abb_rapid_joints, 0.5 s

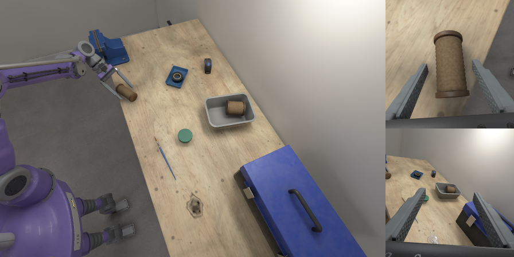R joints 46 -12 95 85 93 70, 398 -248 397, 66 74 -15, 74 -61 28, 80. L joints 49 36 126 44 96 70, 446 470 29, 40 -53 -75, -86 -50 -10, 74. Torso joints 327. Camera 507 -172 797, 20 38 -90, 91 -40 3
T_ROB_R: MoveAbsJ [45.7,-12.0,94.9,84.6,93.4,70.0], vmax, fine, tool0;
T_ROB_R: g_MoveTo 80.0;
T_ROB_L: MoveAbsJ [48.7,35.9,125.7,44.1,95.7,70.0], vmax, fine, tool0;
T_ROB_L: g_MoveTo 74.4;
Set_torso [327.0];

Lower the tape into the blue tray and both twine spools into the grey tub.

T_ROB_L: MoveAbsJ [48.4,36.0,126.0,43.6,95.3,70.2], vmax, fine, tool0;
T_ROB_L: g_MoveTo 34.4;
